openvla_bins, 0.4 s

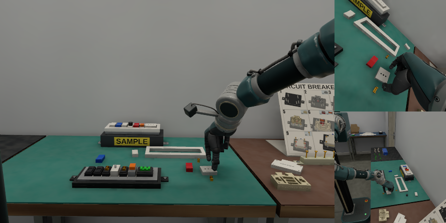R 131 146 685, -3 98 19, -7 -19 98, 30, tips 15 16 124, 15 78 125, 6 44 74, -10 40 66, -22 39 59. Base. Camera 309, 2 -98 -19

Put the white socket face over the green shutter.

128 130 129 128 128 128 79 128 128 128 128 128 128 128 128 128 128 128 128 128 128 128 128 128 128
